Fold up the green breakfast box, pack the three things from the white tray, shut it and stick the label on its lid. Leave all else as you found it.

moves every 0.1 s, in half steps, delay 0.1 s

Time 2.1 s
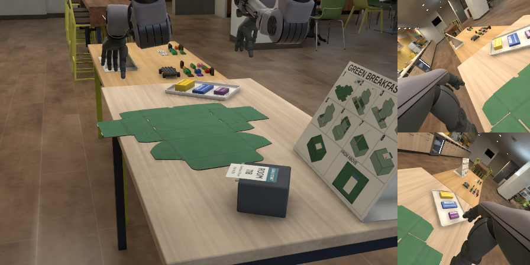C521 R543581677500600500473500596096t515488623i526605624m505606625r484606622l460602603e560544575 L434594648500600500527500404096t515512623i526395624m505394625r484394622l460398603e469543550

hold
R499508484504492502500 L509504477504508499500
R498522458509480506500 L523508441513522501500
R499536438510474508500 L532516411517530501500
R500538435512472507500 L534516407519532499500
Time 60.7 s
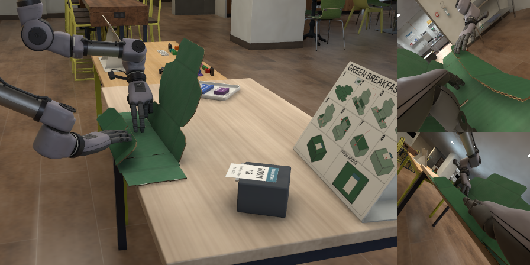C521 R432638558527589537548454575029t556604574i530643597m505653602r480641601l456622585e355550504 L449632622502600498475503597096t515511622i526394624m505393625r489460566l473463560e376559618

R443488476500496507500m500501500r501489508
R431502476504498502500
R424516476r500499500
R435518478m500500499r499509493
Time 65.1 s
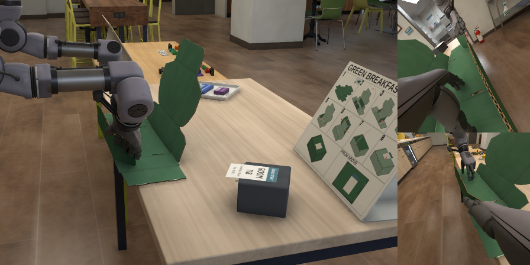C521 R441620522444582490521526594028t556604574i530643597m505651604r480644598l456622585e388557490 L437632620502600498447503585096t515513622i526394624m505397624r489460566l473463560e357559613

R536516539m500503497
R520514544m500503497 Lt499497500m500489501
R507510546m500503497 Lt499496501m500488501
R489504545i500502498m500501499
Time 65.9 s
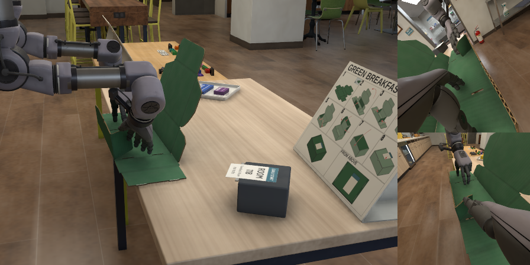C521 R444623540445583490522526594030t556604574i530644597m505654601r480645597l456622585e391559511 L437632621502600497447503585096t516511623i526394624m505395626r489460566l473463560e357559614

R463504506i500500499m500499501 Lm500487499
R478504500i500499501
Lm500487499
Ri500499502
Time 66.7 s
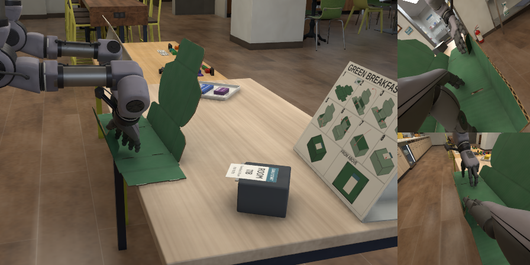C521 R437624544445583490522526594030t556604574i530644596m505653602r480644598l456622585e384559514 L437632621501600499447502585096t516511623i526394624m505387624r489460566l473463560e357559614

R548496475i500499501 Lm500497500
R558496461i500499501 Lm500499501
R553498450 Lm500501502
R537502440 Li500501500m500503502
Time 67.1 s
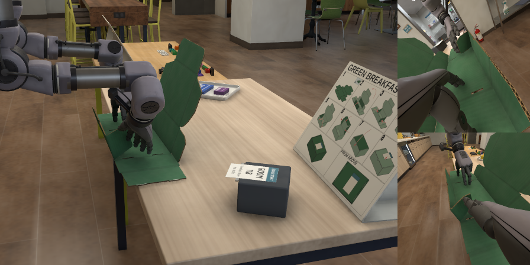C521 R447623538445583490521526594029t556604574i530643597m505653602r480644598l456622585e392559510 L437632621501600499447501585096t516511622i526394624m505385623r489460566l473463560e357559613

R524502438 Lm500504503
R513502458i500500499 Lm500506503
R504500485 Li500501501m500507503
Lm500508503
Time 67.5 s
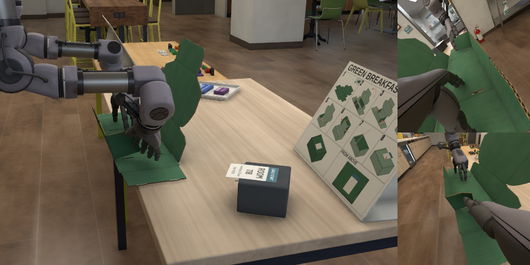C521 R451624528445583490521526594029t556604574i530643597m505653602r480644598l456622585e398559500 L438632621501600499446502584096t516512622i526395624m505386624r489460566l473463560e357559613

Li500500501m500509503
Lm500510504
R498500497 Lt497495501m500512504
R498500494 Lm500513504
Lm500514504
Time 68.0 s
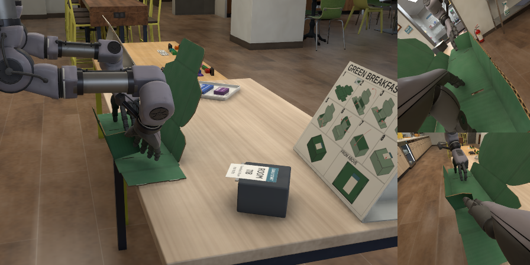C521 R451624528445583490521526594029t556604574i530643597m505653602r480644598l456622585e398559500 L438632621502600498446502584096t515513622i526396625m505388624r489460566l473463560e357559613

Li500498499m500515504
Lm500515504
Li500497499m500516504
Lm500517504
Li500496498m500518504
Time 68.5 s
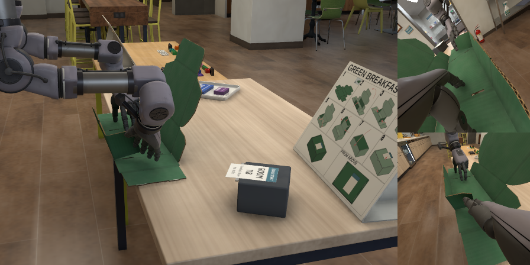C521 R451624528445583490521526594029t556604574i530643597m505653602r480644598l456622585e398558500 L438632620502600498446503584096t515514622i526397625m505388624r489460566l473463560e357559613

Li500497499m500519504
R498500497 Li500499500m500520504
Li500499500m500521504
hold
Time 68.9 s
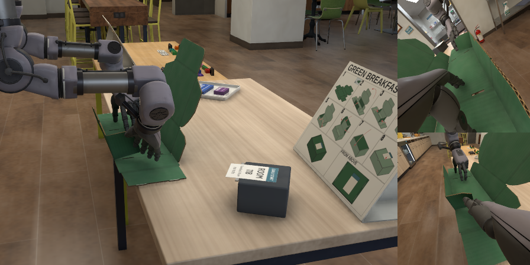C521 R451624528445583490521526594029t556604574i530643597m505653602r480644598l456622585e398558500 L438632620502600498446503584096t515514621i526393624m505389624r489460566l473463560e357559613

Lt497493501m500522504
R501500497 Lm500523504
R528500481501492494500 Lm500524504
R562498463502482489500
R580496454503476486500 Lt497493502m500525504
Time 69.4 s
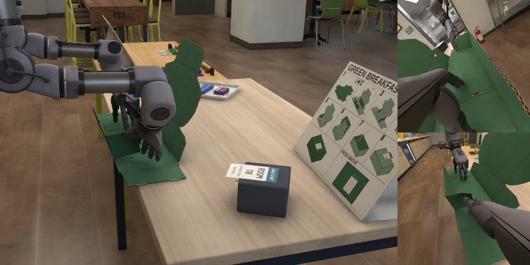C521 R454624526446584489519525595029t556604574i530643597m505653602r480644598l456622585e401558499 L438632620502600498446503584096t515514621i526395625m505389624r489460566l473463560e357559613

R583498452504474485500 Li500499500m500525504
R583498452504474485500 Lm500525504
R583498454503476483500 Lt497492502m500525503
R580498473501480483500
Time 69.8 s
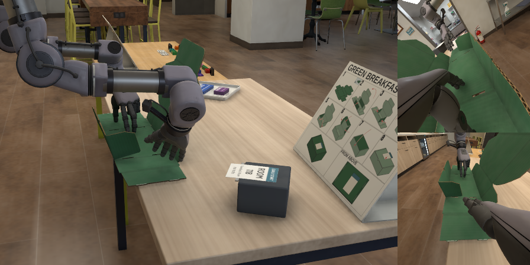C521 R473623516459589483504521598029t556604574i530643597m505653602r480644598l456622585e418554497 L438632619503600497447504584096t514515621i526395624m505392625r489460566l473463560e357559613

R585500494497486481500
R589500515496490479500
R587502526496492479500 Lm500525503
R563508540497496485500 Lt498493501
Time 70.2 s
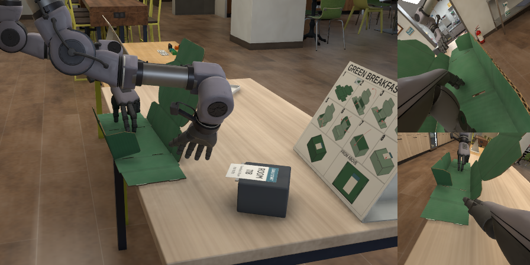C521 R493623513473594478495522597029t556604574i530643597m505653602r480644598l456622585e434549502 L438632620503600497447504584096t514515622i526394624m505392625r489460566l473463560e357559613

R530518552498498494500 Lm500526503
R501526562498498501500
R485528568499498506500 Lt499492502
R465514541499502510500
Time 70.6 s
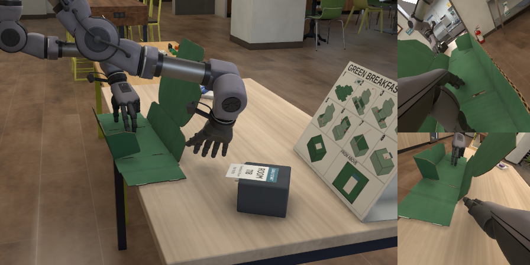C521 R502626524479595476494524597029t556604574i530643596m505653602r480644598l456622585e444543513 L438632620502600497447504585096t514514622i526394624m505392625r489460566l473463560e357559613

R450494500499506510500 Lm500527502
R440486482500506514500 Lt499492502
R438482486500504522500 Lt499492502
R440486497505506526500i500501500
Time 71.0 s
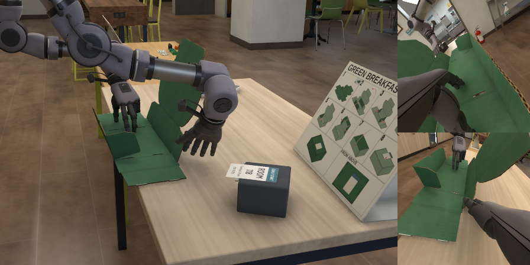C521 R493626528471593476495524597029t556604574i530643596m505653602r480644598l456622585e437548514 L439632619503600497447504585096t514515622i526394624m505393625r489460566l473463560e357559613

R437494506509512525500
R438498515511516524500i500500501 Lm500527502
R440500521512520518500i500500499 Lt499492502
R441500527511522509500i500499501
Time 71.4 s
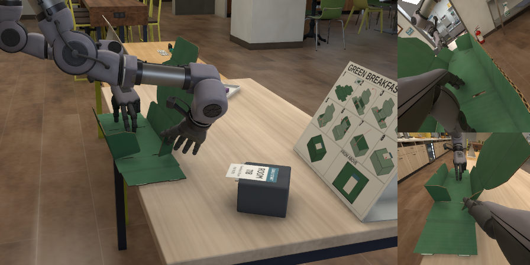C521 R479624529453587484499518598029t556604574i530643597m505653602r480644598l456622585e430551510 L439632619503600497447504585096t514515622i526394624m505393625r489460566l473463560e357559613

R442500532509522503500 Lt500493501
R446492538507516500500i500501499
R451484542 Lt500493502m500527503
R459486547501508502500 Lt500492502
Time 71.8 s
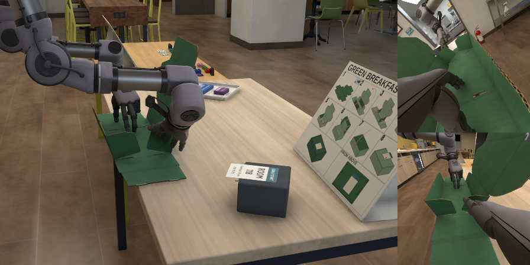C521 R468623537449586497514511598029t556604574i530642598m505653602r480644598l456622585e415557506 L439632619502600497447504585096t514515621i526394624m505393625r489460566l473463560e357559613

R466494554501516502500
R473500554500524500500
R477504552500526500500
R479504545500522500500m500501498
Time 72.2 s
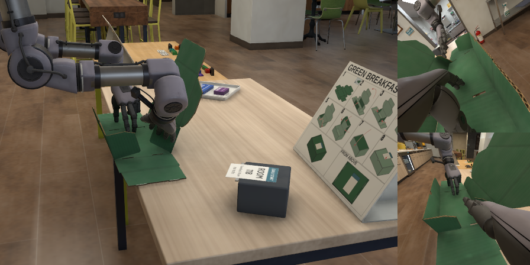C521 R461621548449586504525511596029t556604574i530643597m505653603r480644598l456622585e404559511 L439632619503600497447504585096t514514622i526394624m505393625r489460566l473463560e357559613

R479502541500518500500
R478502539500516500500m500500499r500501499
R479500538500514500500
R484500527500510500500m500500501r500501499 Lt501493502
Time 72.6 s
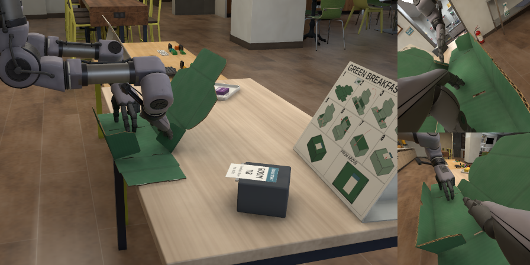C521 R457621558450586511540511591029t556604574i530643597m505653601r480644598l456622585e396559517 L439632619503600497447504585096t514514622i526394624m505393625r489460566l473463560e357559613

Rr500501498 Lm500528502
Rr500501498
hold
hold
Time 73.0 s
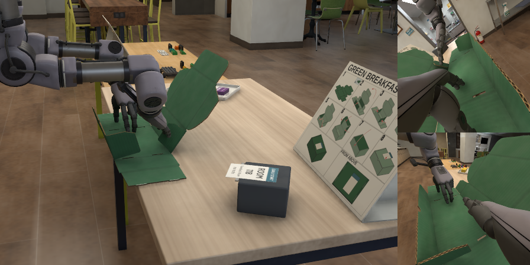C521 R455621561451586514544511589029t556604574i530643597m505654602r480645597l456622585e393559520 L439632619503600497447504585096t515515622i526394624m505394625r489460566l473463560e357559613

R496502498501498502500r500500501 Lt501493501
R505502475501490502500
R517500446500480500500r500499501
R522498428500474500500
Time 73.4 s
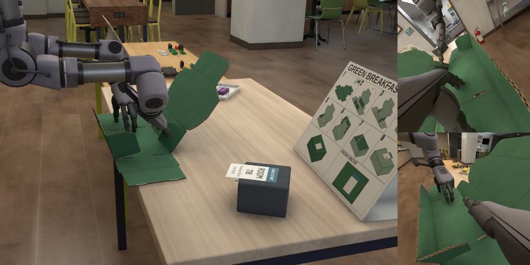C521 R456621559450586512541511591029t556604574i530643597m505653602r480645597l456622585e395559518 L439632620502600497447504585096t515514622i526394624m505393625r489460566l473463560e358559613

R519498425500472500500m500500499
R523502430500474500500
R529506435498478501500
R540514445498484501500
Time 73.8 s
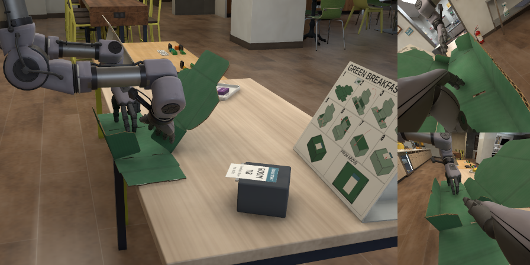C521 R461621543449586502522510597029t556604574i530643597m505653602r480644598l456622585e406558507 L439632619502600497447504585096t515514622i526394624m505393625r489460566l473463560e358559613

R550522452500490500500
R536518471500496500500m500500501
R512508489
hold
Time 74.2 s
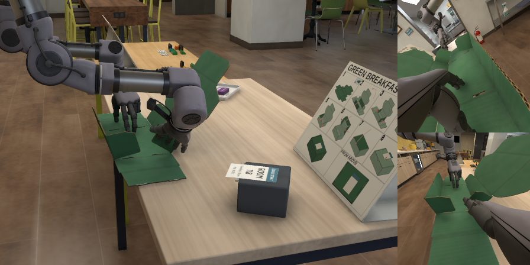C521 R471624533449586498514510599029t556604574i530643597m505654601r480644598l456622585e419555504 L439632619502600497447504585096t515514622i526394624m505394625r489460566l473463560e357559613

hold
hold
hold
hold
R495502503
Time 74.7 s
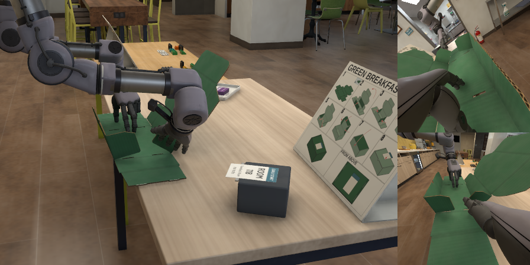C521 R471624533449586498514511598029t556604574i530643597m505653602r480644598l456622585e419555504 L439632619502600497447504585096t515514622i526394624m505393625r489460566l473463560e358559613

hold
hold
R496502501
Lm500528501
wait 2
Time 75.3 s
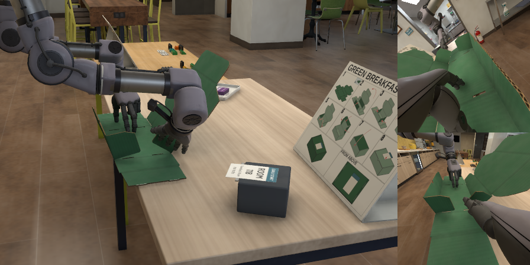C521 R471624533449586498514511598029t556604574i530643597m505653602r480644598l456622585e419555504 L439632619502600497447504585096t515514622i526394624m505394625r489460566l473463560e358559613

Lt500494502
hold
Lm500527502
Lt500493502
hold
R495496489505500497500
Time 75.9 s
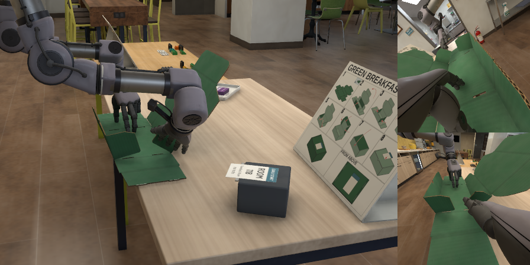C521 R471624533449586498514511598029t556604574i530643597m505653602r480644598l456622585e419555504 L439632619503600497447504585096t515515622i526394624m505395625r489460566l473463560e358559613

R495478460515498490500 Lm500526502
R491464453524498486500
R481464489533502488500
R472472531538506492500
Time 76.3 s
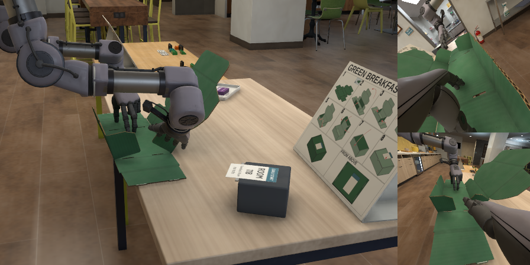C521 R471620527455589506513500599029t556604574i530643597m505653602r480644598l456622585e415555494 L439632619502600497447504585096t515514622i526394624m505394625r489460566l473463560e358559613

R474482558535506496500
R482490577531506496500 Lm500526503
R488500597528506498500
R492508599526504499500 Lm500525503
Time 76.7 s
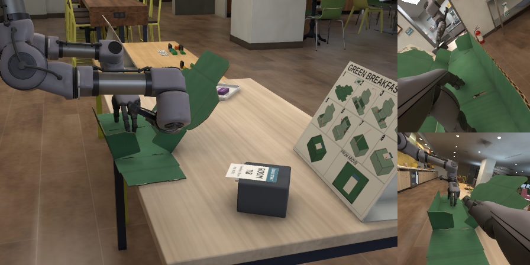C521 R467615539461587530516474595029t556604574i530643597m505653602r480644598l456622585e409556491 L439632619502600497447504585096t515514622i526394624m505394625r489460566l473463560e358559613

R496514594524502501500
R497520574517502501500
R499530546507502500500
R497534521
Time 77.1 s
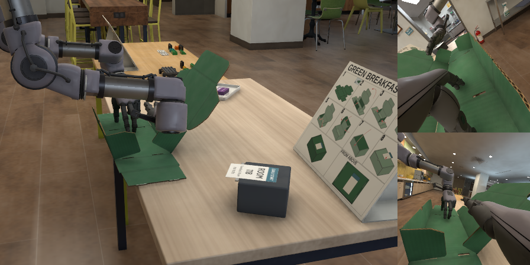C521 R466617560462580545518458589029t556604574i530643597m505653602r480644598l456622585e411557504 L439632619502600497447504585096t515513622i526394624m505394625r489460566l473463560e358559613

R489524505 Lt501495501
R479516497
R473510492
R471506493
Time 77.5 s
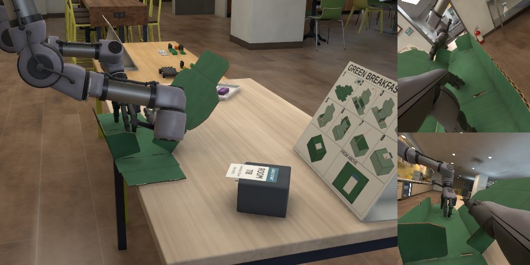C521 R465623562462580546519458589029t556604574i530643597m505653602r480644598l456622585e412557507 L439632619502600497447504585096t515513622i526394624m505393625r489460566l473463560e358559613

R471504493 Lm500526502
R472504494
R472506494
R471508496
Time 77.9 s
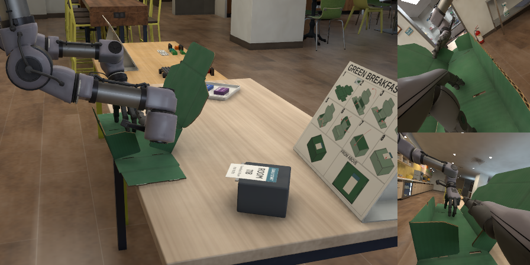C521 R460623561462580546519458589029t556604574i530643597m505653602r480644598l456622585e406558505 L439632619502600497447503585096t515513622i526394624m505394625r489460566l473463560e358559613

R471508496
R471510496
R473512496
R475514495
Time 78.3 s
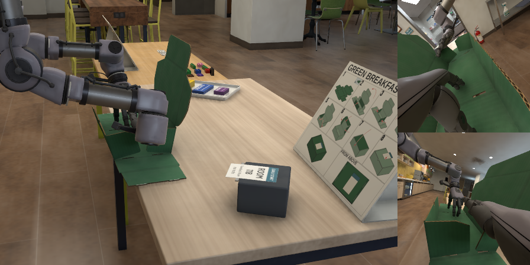C521 R454625560463580546519458589029t556604574i530643597m505653602r480644598l456622585e401559503 L439632619502600497447504585096t515513622i526394624m505394625r489460566l473463560e358559613

R475512495
R478510496
R486508497
hold
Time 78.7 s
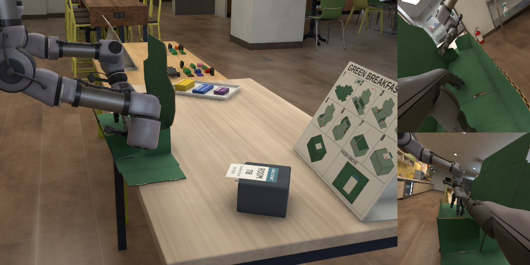C521 R450627558463581546518458589029t556604574i530643597m505653602r480644598l456623585e398559502 L439632619502600497447504585096t515513622i526394624m505394625r489460566l473463560e358559613

Rl500498502
Lm500525502
hold
hold
Rl500499502
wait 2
Rl500499501
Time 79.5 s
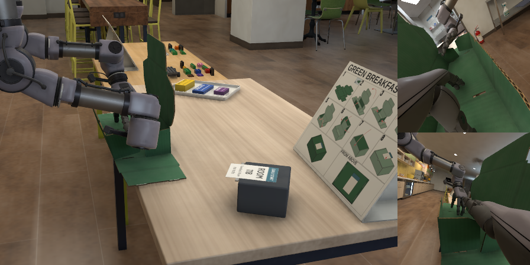C521 R450626558463581546518457589029t556604574i530643597m505653602r480644598l456623585e398559502 L439632619502600497447504585096t515513622i526394624m505394625r489460566l473463560e358559613

hold
hold
R493504500l501498502
Lt500494501
Rl501498502
hold
Rl501498502
Rl501498502 Lm500525502
Rl501498503
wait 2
Rl500501500
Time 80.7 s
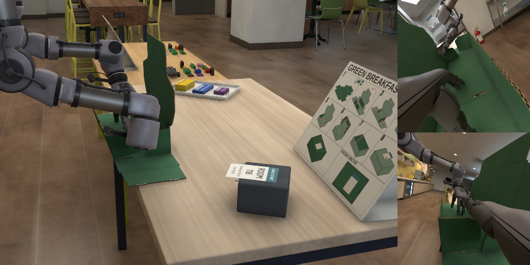C521 R450627558463580546518458589029t556604574i530643597m505653602r480644598l456621587e398559502 L439632619502600497447503585096t515513622i526394624m505394625r489460566l473463560e358559613

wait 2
Rl501498502
Rl501497503
hold
Rl500499500 Lm500524502
hold
R496506501500500500500l500500501
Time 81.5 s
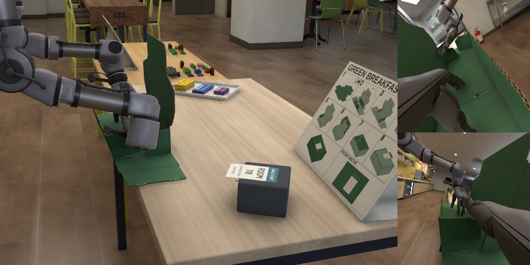C521 R450627558463581546518458589029t556604574i530643597m505653602r480644598l456621586e398559502 L439632619502600497447503585096t515513622i526394624m505394625r489460566l473463560e358559613

R500510500499500488500
R502516499500500478500l500499501
R503520501501500476500l500500499
R507520503500500478500l500500499
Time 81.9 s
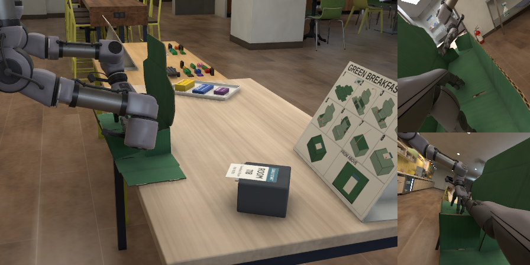C521 R451628558471584546514456589029t556604574i530643597m505653602r480644598l456622585e396559502 L439632619502600497447503585096t515513622i526394624m505393625r489460566l473463560e358559613

R511518505501500480500l500500501
R511518505499500481500l500499502
R508518504499502484500
R508520504500502486500 Lm500524503
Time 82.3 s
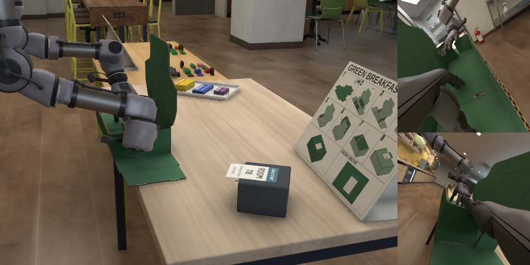C521 R455631559485587547506454588029t555604574i530643597m505653602r480644598l455623584e396559503 L439632619502600497447503585096t515513622i526394624m505394625r489460566l473463560e358559613

R504522502501500490500
R498520501498500494500
R494520499498500497500t502499500l500499500
Rt501499501
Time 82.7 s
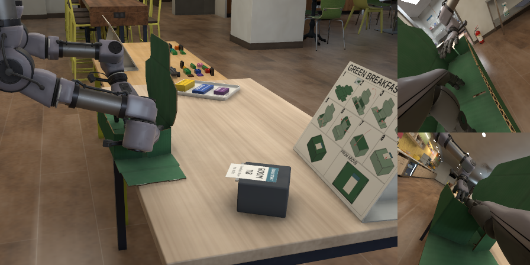C521 R458632560493588547503453588029t555604574i530643597m505653602r480644598l456622586e396559504 L439632619502600497447503585096t515513622i526394624m505394625r489460566l473463560e357559613

hold
Rl500499501
hold
hold
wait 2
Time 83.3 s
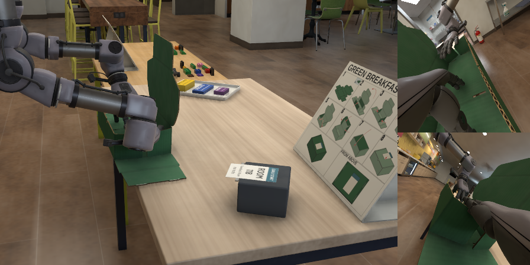C521 R458632560493588546503454589029t556604574i530643597m505653602r480644598l456621586e396559504 L439632619502600497447503585096t515513622i526394624m505394625r489460566l473463560e357559613

hold
Rt499499501l500500501
L482530505
Rt500499502 L482514505
Rt500500501l500501500 L483492507
Rt499500501 L478460517502498506500t500498501
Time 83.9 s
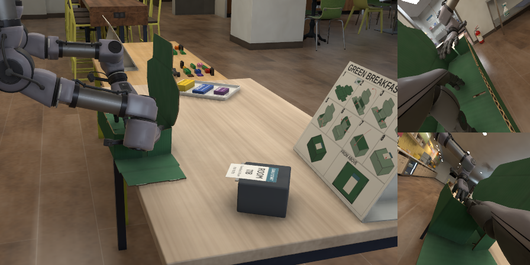C521 R458632560493588546503454589029t555604575i530643597m505653602r480644598l456622586e396559504 L438631619502600497447503585096t515509623i526394624m505400627r489460566l473463560e357559613

Rt500499501 L477428527497496499500t500503500m500505500
Rt502499501l501497504 L477410534492494496500t500504500m500484498
Rl501500500 L471408536489494495500m500479498
Rt503499501 L453420541493490497500m500483498
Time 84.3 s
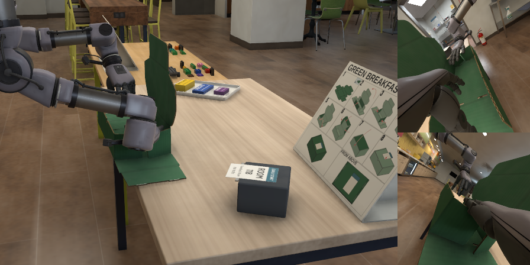C521 R458632560493588546503454589029t554604575i530643597m505653602r480644598l456621587e396559504 L434615625503600494445507583096t515512623i526394624m505406627r489460566l473463560e349558618

Rl500501498 L435438546498484501500
Rt503499500l500501498 L425448550502480503500m500497499
Rt502499500l500502497 L425450553502480503500
L444464535501486502500
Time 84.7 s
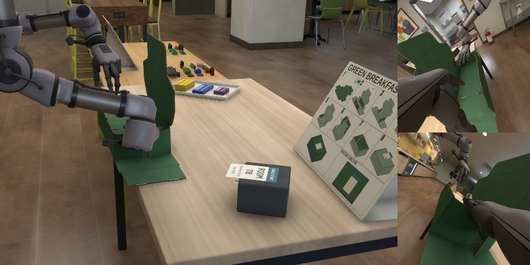C521 R458632560493588546503454589030t557604574i530643597m505653602r480644598l456621587e396559504 L420602636504600495435506575096t515512623i526394624m505394626r489460566l473463560e330551637

Rl500502496 L474484512
Rt501499501l500502496 L494498499
Rl500502495
Rt500499501
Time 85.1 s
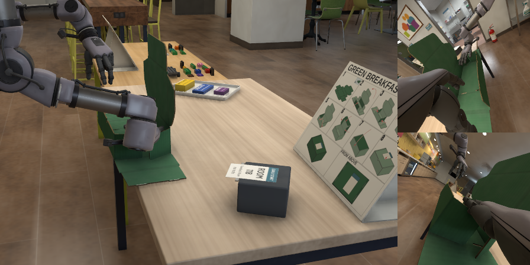C521 R458632560493588546503454589030t556604574i530643597m505653602r480644598l456621587e397559504 L415598639504600495432506573096t515512623i526394624m505394625r489460566l473463560e320542649

hold
Rl500499501
Rt500500501l500500502 L494502499
hold
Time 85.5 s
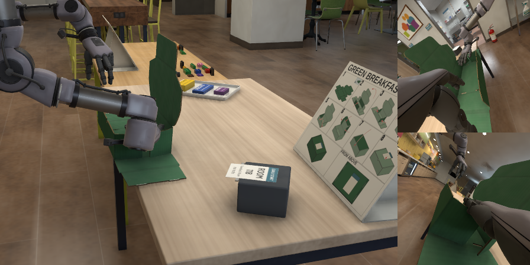C521 R458632560492588546503454589029t554604574i530643597m505653602r480644598l456622584e397559504 L415598639504600495432506573096t515512623i526394624m505394625r489460566l473463560e320541649

Rt501499501l500499501
Rt501499501l500499501
Rl500499501
Rt502499500l500501500
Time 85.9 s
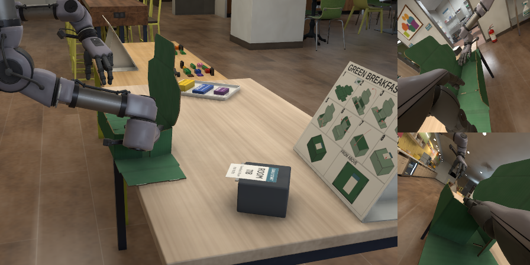C521 R458632560492588546503454589029t555604575i530643597m505653602r480644598l456622585e397559504 L415598639504600495432506573096t515512623i526394624m505394625r489460566l473463560e319541649

Rl500500501 Lt502499501i500499500
Lt525484503i501492496m500494499r500501504
Rt502499501l500498502 Lt553454493i503477487m500480496r500498524l500500511
Rt501499501l501498502 Lt556426474i504467478m500467488r498463551l497485535
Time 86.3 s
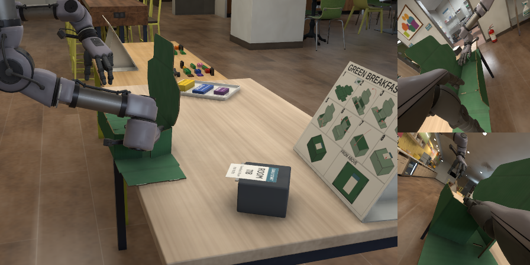C521 R458632560492588546503454589029t555604574i530643597m505653602r480644598l456622586e397559504 L415598639504600495432506573096t531504625i526391623m505390625r489461569l473463560e319541649

Rt501499501 Lt526413456i503472479m500467484r493410537l489443541
Rt501499501l500501499 Lt488427458i502484486m500479486r492407508l483420514
Li501495494m500490491r494440483
Rl500501498 Li500497496m500493492r498481487
